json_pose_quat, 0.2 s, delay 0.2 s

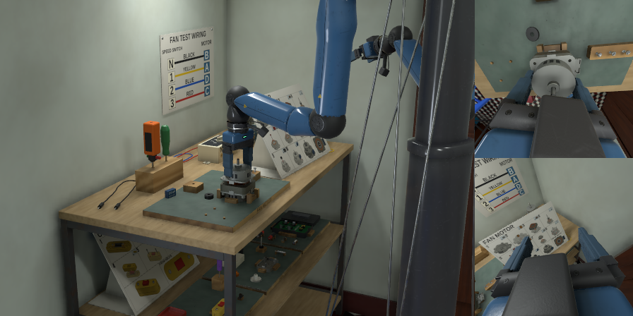R 496 -214 403, 91 0 -42, -1 -100 0, 94. L 385 326 112, 0 0 -100, 35 -94 0, 79. Base. Camera -1265 1230 713, 84 -46 -29, -48 -88 0
{"right": {"position": [0.496, -0.214, 0.403], "rotation": [0.001, 0.842, -0.003, 0.539], "gripper": 0.094}, "left": {"position": [0.385, 0.326, 0.112], "rotation": [0.000, -0.984, -0.176, -0.002], "gripper": 0.079}, "base": [0.000, 0.000, 0.000]}

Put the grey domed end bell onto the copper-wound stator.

{"right": {"position": [0.495, -0.214, 0.403]}, "left": {"position": [0.384, 0.326, 0.099], "gripper": 0.069}}
